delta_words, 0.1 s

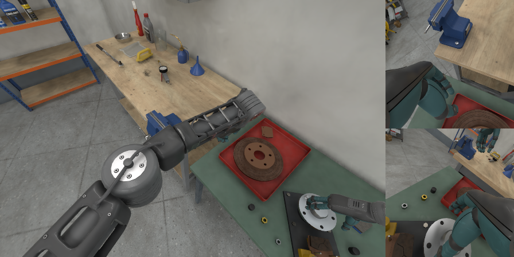R 475 632 92, 0 100 -9, -77 6 64, 96, tips 15 -9 124, 24 103 125, 6 103 126, -10 40 66. L 159 541 390, 45 86 21, 89 -46 -2, 23, tips 15 -28 124, 20 -66 126, 3 -66 126, -12 -66 122. Base. Camera 780, 0 79 61, 100 0 0

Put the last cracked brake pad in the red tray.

R right 4 down 10 near 40 tipaway 3 ccw 15i500500500m500500500r500500500 L right 0 close 1t500499500i500500500m500500500r500500500 B500500500
